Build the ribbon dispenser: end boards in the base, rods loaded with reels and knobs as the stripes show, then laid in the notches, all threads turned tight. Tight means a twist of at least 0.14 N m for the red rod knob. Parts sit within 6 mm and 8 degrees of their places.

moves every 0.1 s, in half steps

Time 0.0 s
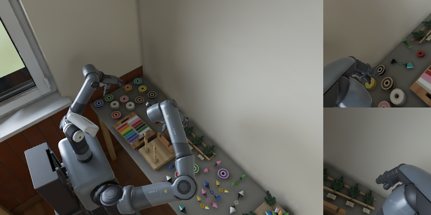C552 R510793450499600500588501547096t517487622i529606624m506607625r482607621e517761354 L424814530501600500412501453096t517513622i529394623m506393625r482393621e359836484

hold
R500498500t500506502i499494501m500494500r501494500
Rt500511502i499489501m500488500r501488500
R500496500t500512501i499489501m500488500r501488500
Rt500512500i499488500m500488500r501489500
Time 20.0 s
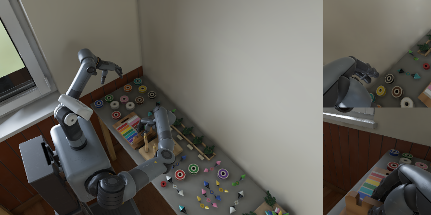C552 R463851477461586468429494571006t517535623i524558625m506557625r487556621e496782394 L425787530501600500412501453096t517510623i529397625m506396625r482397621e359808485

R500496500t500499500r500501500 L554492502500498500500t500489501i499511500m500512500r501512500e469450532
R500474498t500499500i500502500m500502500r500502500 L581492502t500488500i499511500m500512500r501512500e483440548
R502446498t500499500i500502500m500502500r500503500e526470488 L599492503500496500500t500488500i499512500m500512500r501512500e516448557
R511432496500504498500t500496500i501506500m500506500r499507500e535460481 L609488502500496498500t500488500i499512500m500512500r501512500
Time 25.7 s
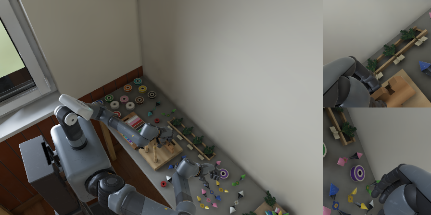C552 R554836394535587465568502573031t517523624i526570625m506571625r485570621e510749314 L502848460500600500420500440007t517466623i524443624m506443624r487444621e404812490

L500436502i498523489m500513494
L496430512500506500500r500506497
L490434525500512502500
L483452544500520502500e470468540
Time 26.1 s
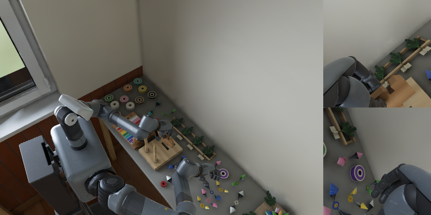C552 R554836394535587465568502573031t517523624i526570625m506571625r485570621e510749314 L501833462500600500417500444005t517465623i524443625m506444625r487445621e405809493

L477472561500528500500e444460548
L471486570500532500500
L468492576500534502500
L468492578500536502500
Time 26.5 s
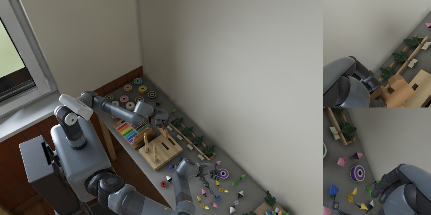C552 R554836394535587465568502573031t517523624i526570625m506571625r485570621e510749314 L495828477499600500407499464005t517465623i524443625m506444625r487445621e391800503

L470492576500536500500
L470492576500536500500
L470494578500536502500
L470494576500536502500
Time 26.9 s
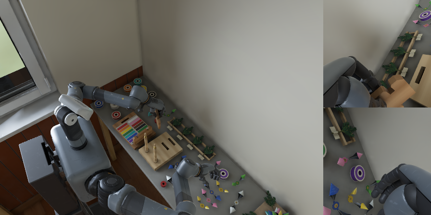C552 R554836394535587465568502573031t517523624i526570625m506571625r485570621e510749314 L489827494499600500400499492005t517465623i524443625m506444625r487445621e377787509

L470492576500536502500
L468492578500536500500
L466494574500536500500t505463481i498524488m500513493r500504498
L460500563502536502500
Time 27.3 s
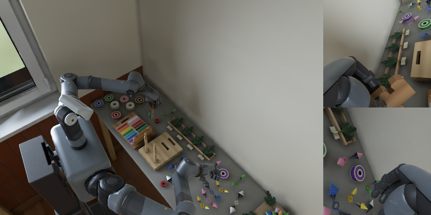C552 R554836394535587465568502573031t517523624i526570625m506571625r485570621e510749314 L482825511499600501402499519005t517465623i524443625m506444625r487444621e370775511

L453504545502536502500
L436514521500534502500
L419524500500534502500
L409530484500534500500
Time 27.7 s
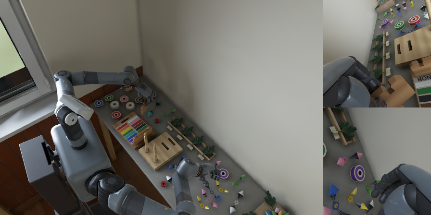C552 R554836394535587465568502573031t517523624i526570625m506571625r485570621e510749314 L469828518499600502410498544005t517465623i524443625m506444624r487444620e363769510

L406532478500532500500
L405534475500532502500
L405536475501532504500
L412540479501530504500
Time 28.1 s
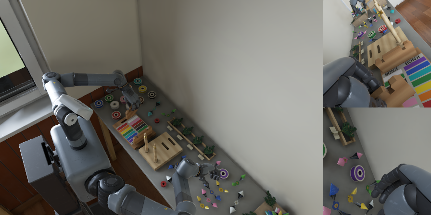C552 R554836394535587465568502573031t517523624i526570625m506571625r485570621e510749314 L448836513499600503423498564005t517465623i524443625m506444624r487444620e350767503

L424542480500528502500e465504474
L446542486500520502500
L467538491500512502500
L484522496
